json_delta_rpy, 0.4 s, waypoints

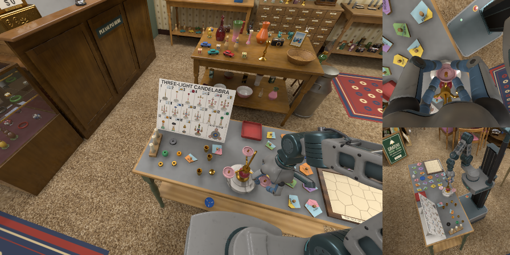R 318 -92 140, 0 0 -100, -16 99 0, 43, tips 0 -27 157, 27 0 157, 0 35 157, -35 0 158. Base. Head 8 50. Camera 16 174 788, 64 9 -77, 14 -99 0

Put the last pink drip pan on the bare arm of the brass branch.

{"arm": {"position": {"x": 0.7, "y": 0.1, "z": 0.5}, "grip": 0.31, "thumb": {"thumb_x": 0.0, "thumb_y": -4.7, "thumb_z": 0.4}, "index": {"index_x": 4.6, "index_y": 0.0, "index_z": 0.1}, "middle": {"middle_x": 0.0, "middle_y": 4.8, "middle_z": 0.2}, "ring": {"ring_x": -4.8, "ring_y": 0.0, "ring_z": 0.3}}, "base": {"forward": -0.1, "left": 0.0, "turn_left": 0.0}, "head": {"pan": -0.1, "tilt": 0.0}}
